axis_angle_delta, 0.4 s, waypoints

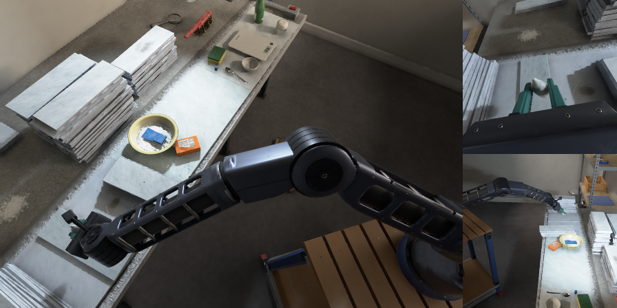R 530 933 111, 46 59 -66, 79 -62 0, 30. Camera 279 588 880, 43 -19 -88, -28 -96 7

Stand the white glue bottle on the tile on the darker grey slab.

position: -2.0 2.0 -5.3; rotation: 0.01 0.04 1.00 0.3; gripper: 2.0
